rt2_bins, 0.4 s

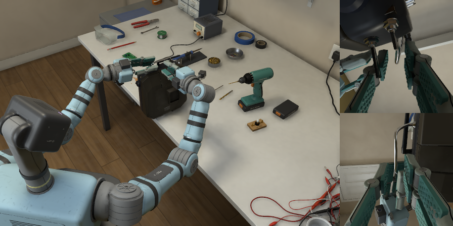R 639 -215 261, 73 67 -14, -10 -9 -99, 22. L 664 -143 248, 60 -79 -9, 78 55 30, 24. Camera -433 -417 1043, 72 13 -68, 18 -98 0

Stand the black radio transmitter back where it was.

0 142 138 127 128 128 128 208 107 155 131 128 128 128 204
